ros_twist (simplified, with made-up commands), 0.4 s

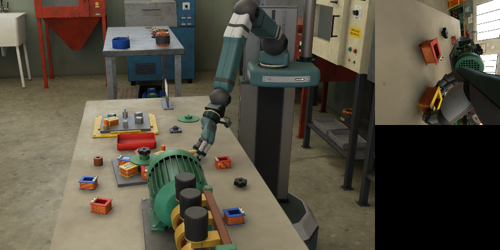R 610 -350 23, 7 -59 -81, 99 13 0, 48, tips 15 15 124, 21 78 125, 4 78 125. Base. Camera 2146 -325 681, -94 -3 -33, -3 100 -1

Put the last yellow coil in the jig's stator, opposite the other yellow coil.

twist: {linear: {x: 0.002, y: -0.004, z: 0.001}, angular: {x: 0.53, y: -0.01, z: -0.45}}
gripper: {position: 0.033}
thumb: {thumb_x: 0.001, thumb_y: 0.003, thumb_z: -0.001}
index: {index_x: 0.000, index_y: -0.007, index_z: 0.000}
middle: {middle_x: 0.002, middle_y: -0.007, middle_z: -0.001}
cmd_vel: {linear: {x: 0.000, y: 0.000}, angular: {z: 0.000}}
